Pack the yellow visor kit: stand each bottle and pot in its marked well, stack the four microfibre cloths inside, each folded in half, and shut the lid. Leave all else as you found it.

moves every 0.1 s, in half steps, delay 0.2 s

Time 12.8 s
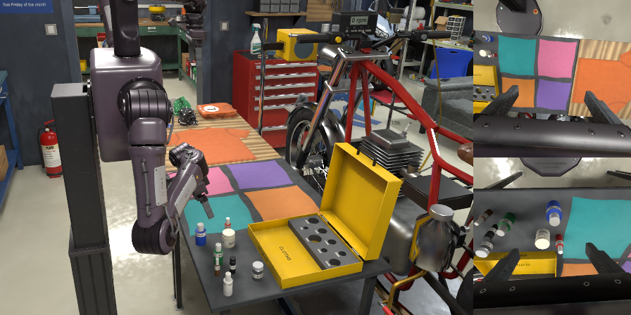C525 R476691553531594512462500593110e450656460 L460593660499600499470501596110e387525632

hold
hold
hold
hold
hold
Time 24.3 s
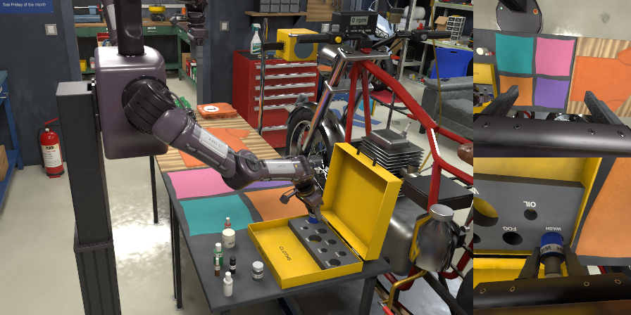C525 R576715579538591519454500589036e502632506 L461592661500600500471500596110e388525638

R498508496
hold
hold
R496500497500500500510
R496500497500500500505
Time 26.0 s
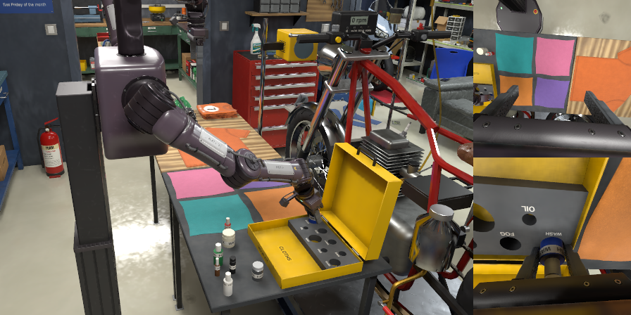C525 R576718579538591519454500589041e502632508 L461592661500600500471500596110e388525638

R497448495e515490485
R493434495
R485428490
R462446475
R438470460
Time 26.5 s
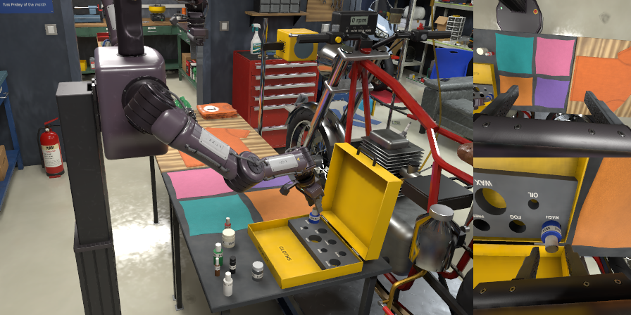C525 R575704579538590520454500589041e504631502 L461592661500600500471500596110e388526638

R425488452
R421496449
R419502450e468522440
R420504452e469516442
R420504452499500503500
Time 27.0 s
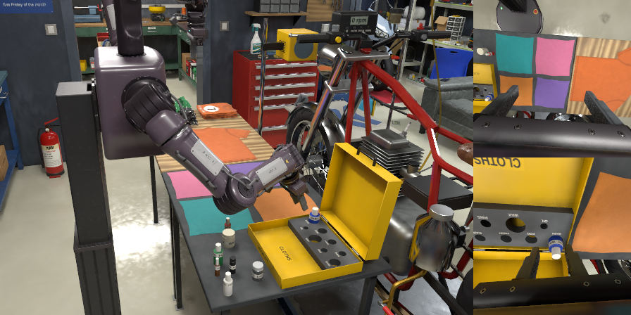C525 R558698568538590520454500589041e498639484 L461592661500600500471500596110e388526638

R421502449
R421502449
R419504450
R419502450
R422502451e470488439
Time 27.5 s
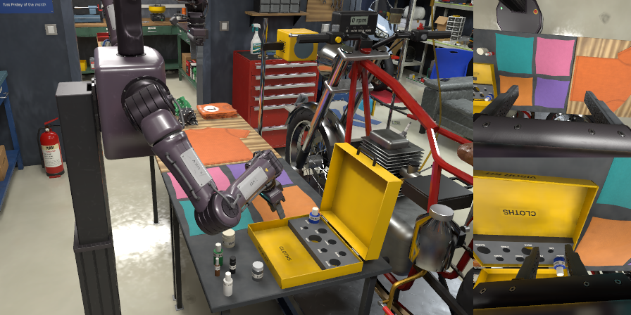C525 R536699554538591519454500589041e488643467 L461592661500600500471500596110e389525638

R422502451
R422502451
R422502451
R422502451
R422500451
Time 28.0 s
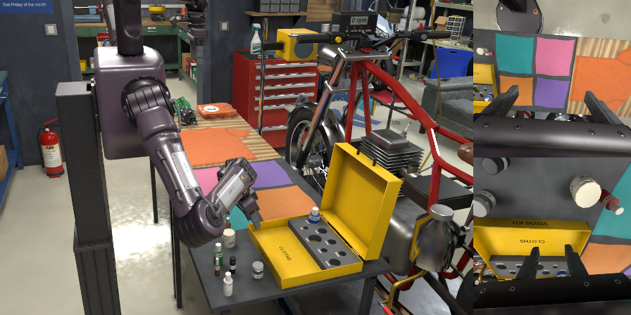C525 R517699542537591519454500589041e478639450 L461592661500600500471500596110e389525638

R422502455
R429508461
R439512462
R452526469
R468544478
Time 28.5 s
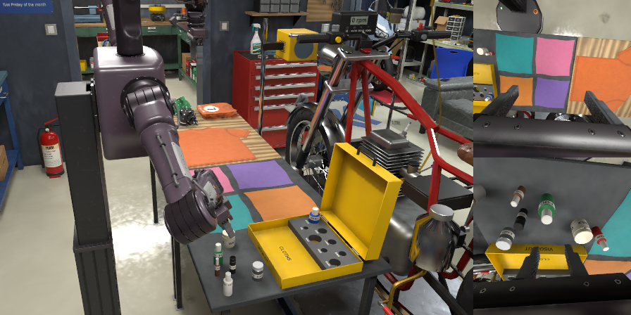C525 R494700529537591519454500589041e475624434 L461592661500600500471500596110e389525638

R484554486
R493552495
R496546500
R497538499e507514512
R497528499
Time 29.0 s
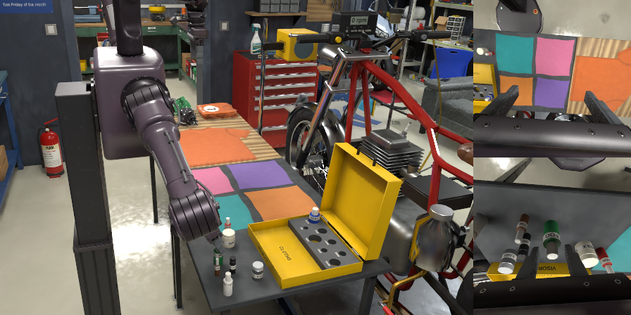C525 R489713525537591519454500589041e477623434 L461592661500600500471500596110e389525638

R499518498
R497510499
hold
hold
hold
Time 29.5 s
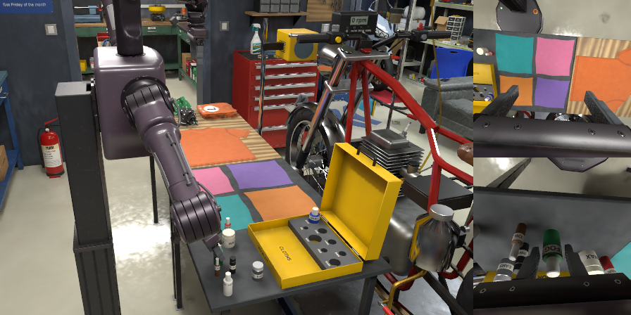C525 R489719525537591519454500589041e478626436 L461592661500600500471500596110e389525638

hold
R497500499
R497502499
hold
hold
R499498498500500500492
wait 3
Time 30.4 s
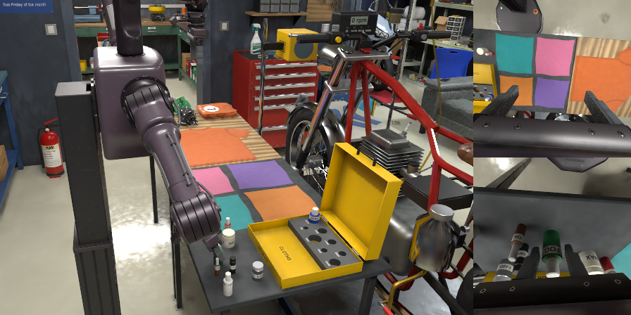C525 R489719525537591519454500589041e478626436 L461592661500600500471500596110e389525638

hold
R497500499500500500492
hold
R497500499500500500492
hold
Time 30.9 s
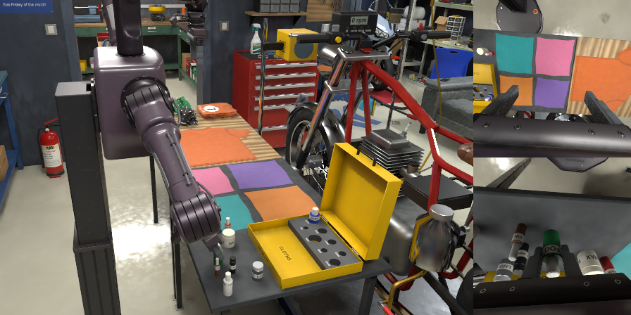C525 R489719525537591519454500589030e478626436 L461592661500600500471500596110e389525638

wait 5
R499490498
R499476498
R500462500
R500448500
R502434499
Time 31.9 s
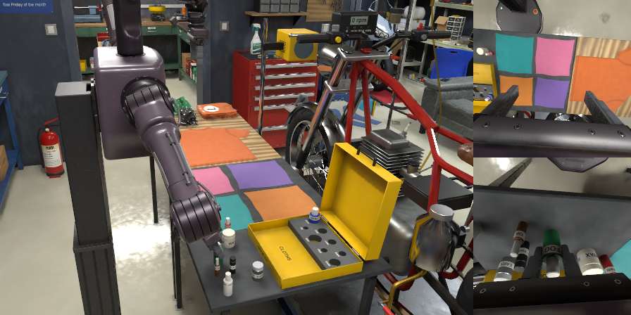C525 R489718524537591519454500589030e477625436 L461592661500600500471500596110e389525638

R506428503
R520442512
R536460517
R551472518
R564486523500500500500
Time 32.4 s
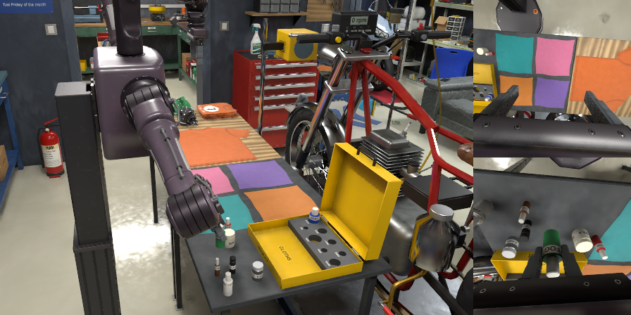C525 R491700526537591519454500589030e476619431 L461592661500600500471500596110e389525638

R576498528
R582500531
R582500531
R580500532
R579498533
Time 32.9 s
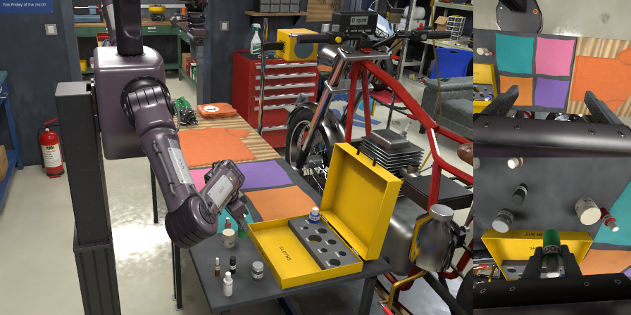C525 R510697534537591519454500589030e476632440 L461592661500600500471500596110e389525638

R580498532
R580498532
R580498532
R582498531
R583498533
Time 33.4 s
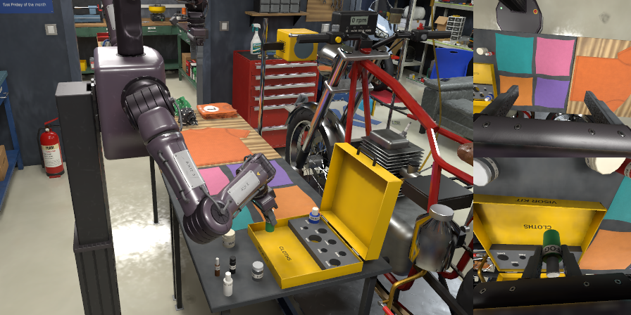C525 R533697543537591519454500589030e484639456 L461592661500600500471500596110e389525638

R581498534e544490554
R580496532e544484554
R579496530e541484555
R577498530e539482556
R573498527e536478556
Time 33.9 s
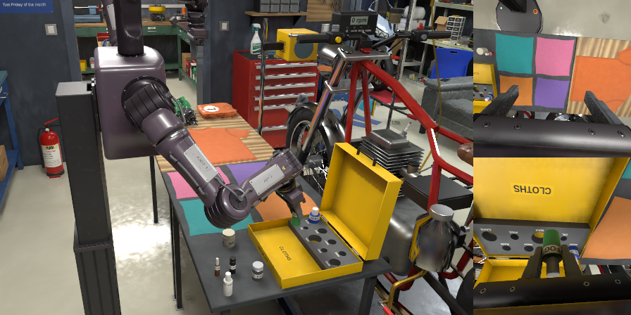C525 R557697553537591519454500589030e495638471 L461592661500600500471500596110e389525638

R565502524
R557510522
R542520516
R530528509
R515530503
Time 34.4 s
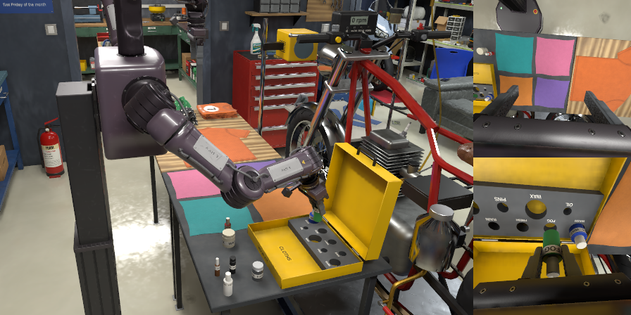C525 R576699561537591519454500589030e504633485 L461592661500600500471500596110e388526638

R506526499
R501522497
R498514496
hold
R496500497
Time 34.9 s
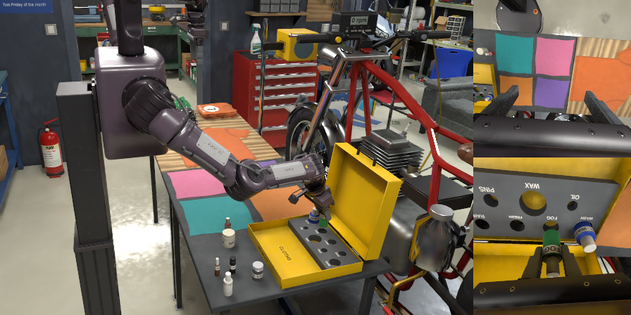C525 R581706563537591519454500589030e504632491 L461592661500600500471500596110e388526638

hold
hold
R499500498
R499504498
R498508496
R498508496
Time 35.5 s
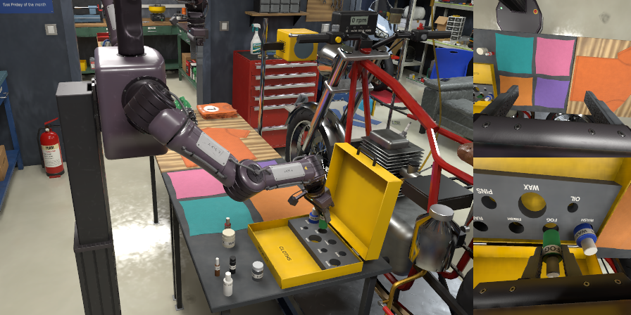C525 R581708563537591519454500589030e504632491 L461592661500600500471500596110e388526638

R498508496
R496510497
R496510497
R498510496
R498508496
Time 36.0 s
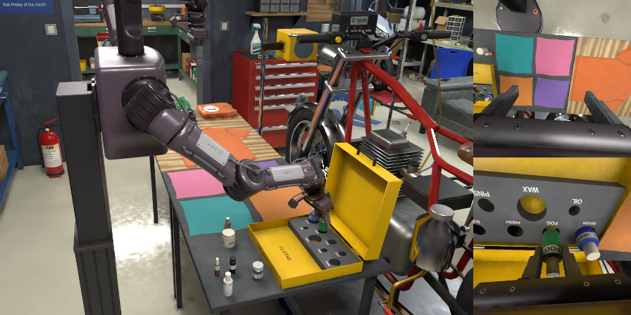C525 R581710563537591519454500589030e504633492 L461592661500600500471500596110e388526638

R498508496
R498510496
R499510498
R497508499
R497508499
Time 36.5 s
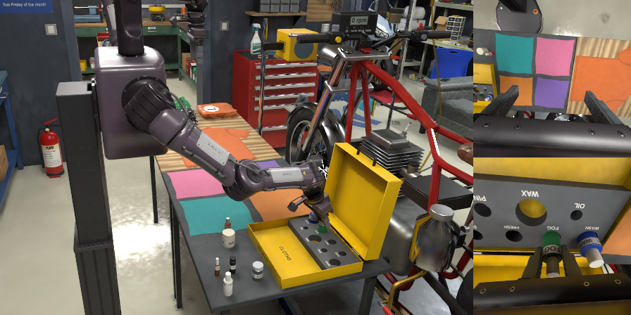C525 R581714563537591519454500589030e504633493 L461592661500600500471500596110e388526638

R496510497
R498508496
R498508496
R498508496
R498506496
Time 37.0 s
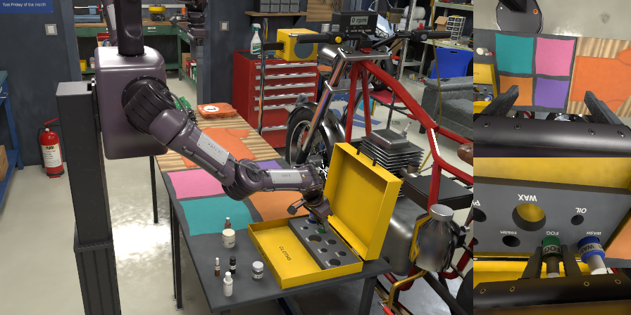C525 R581717563537591519454500589030e503633495 L461592661500600500471500596110e388526638

hold
hold
R497500499500500500510
R497500499500500500508
hold
hold
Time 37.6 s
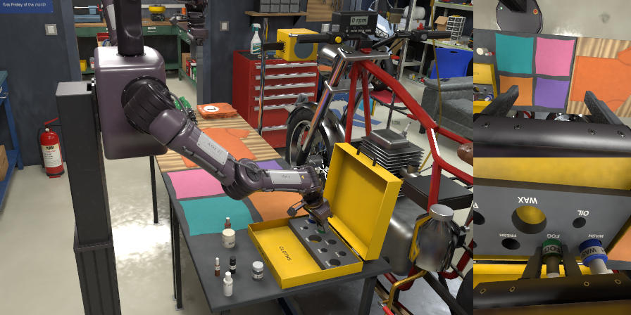C525 R581718563537591519454500589030e503633495 L461592661500600500471500596110e389526638

R498500496
hold
hold
hold
hold
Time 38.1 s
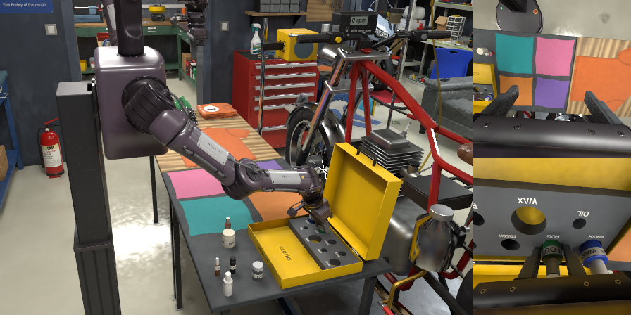C525 R581719563537591519454500589038e503634495 L461592661500600500471500596110e389526638

R499496498
R499488498
R497476499
R496462497
R497450495
R497434495e511486483
R490428490e510488476
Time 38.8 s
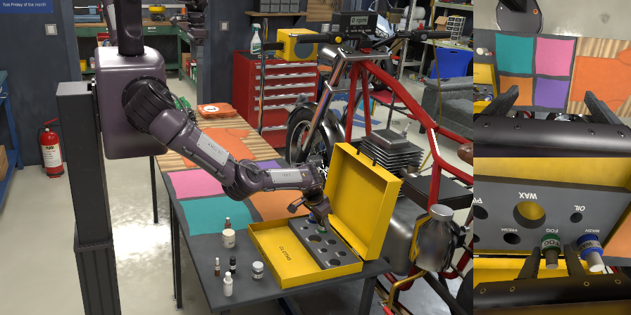C525 R581714563537591519454500589038e503633493 L461592661500600500471500596110e388526638

R467444472e495502457
R445466452501502502500
R433484443
R430496440500502500500
R430502440500502500500
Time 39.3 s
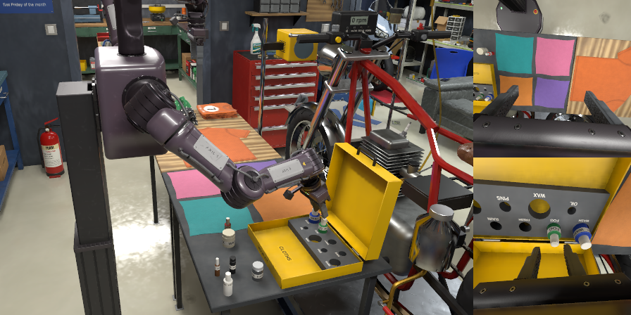C525 R576699559537591519454500589038e502634481 L461592661500600500471500596110e388525638

R430504440500502500500
R430504440500502500500
R431502442
R430502440501502502500e463486434
R430502440501504502500e465478435
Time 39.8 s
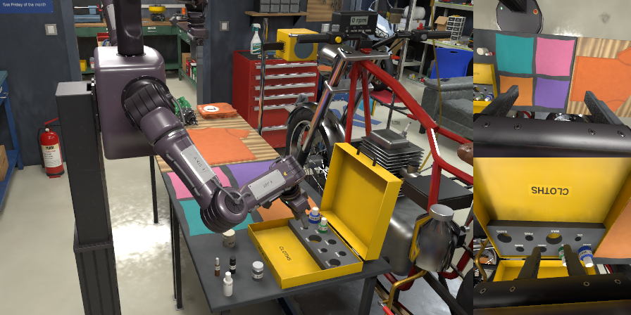C525 R556698541538590519457500590038e491637461 L461592661500600500471500596110e389525638

R430500440e462472436
R431500442500502500500e462464436
R431502442
R431502442500502500500
R431500442
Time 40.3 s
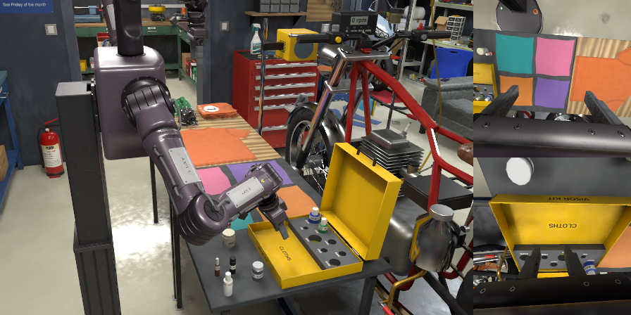C525 R537698525539591518459500591038e479630441 L461592661500600500471500596110e389525638

R431502442500502500500
R431502442
R431500442500502500500
R431500442
R432502443500502500500
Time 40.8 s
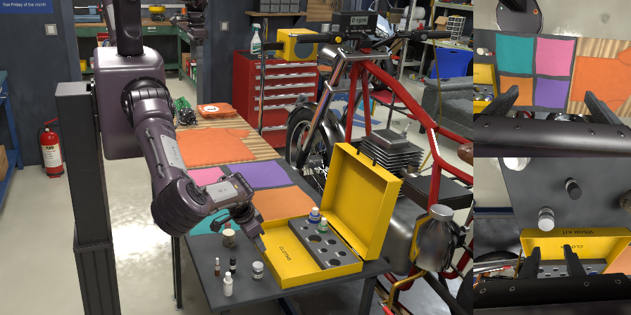C525 R520699510539591517460500592038e471610425 L461592661500600500471500596110e389525638

R433510447
R440518450500502500500
R458536463
R476550481
R489554492
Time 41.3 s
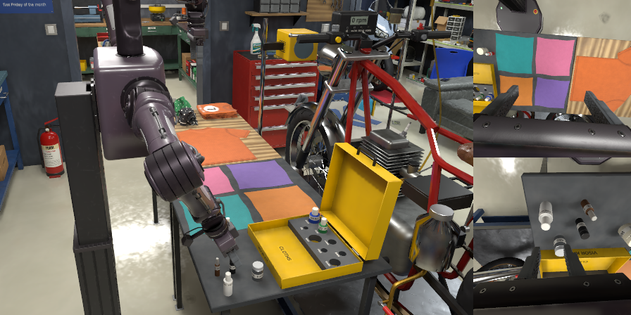C525 R501701495539591516462500592038e470589420 L461592661500600500471500596110e389525638

R496550497
R498540501
R498532501
R497524499
R497514499
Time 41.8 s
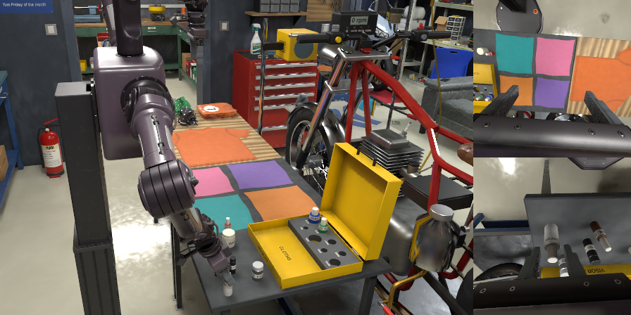C525 R497715491539591516462500592038e466600420 L461592661500600500471500596110e389525638

R498506501
R498502501
hold
hold
R497498499500500500492
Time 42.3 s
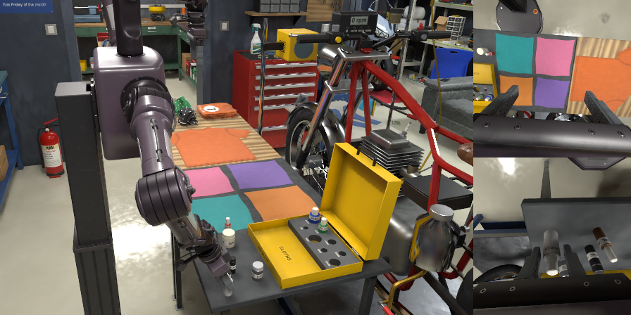C525 R497719491539591516462500593038e464604421 L461592661500600500471500596110e389525638

hold
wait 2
R500500500500500500492
hold
R500500500502500499492
hold
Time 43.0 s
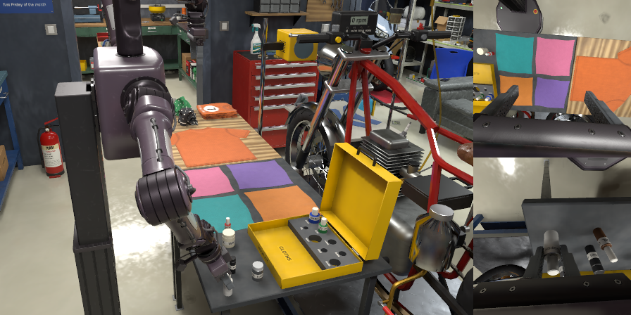C525 R497719491539591516462500593027e464604421 L461592661500600500471500596110e389525638

R497500499499500498492
hold
hold
hold
R498488501
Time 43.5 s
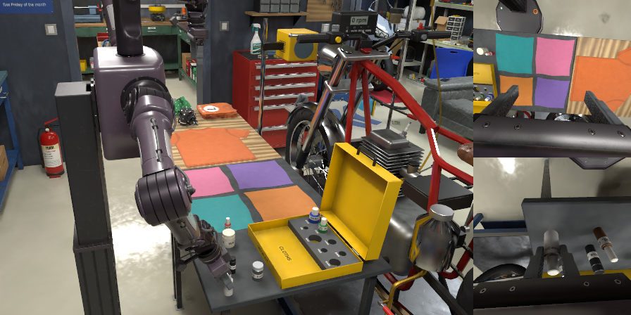C525 R497719491540590516462500593026e464604421 L461592661500600500471500596110e389525638

R498476501
R500460500
R500446500
R503430501
R510424506
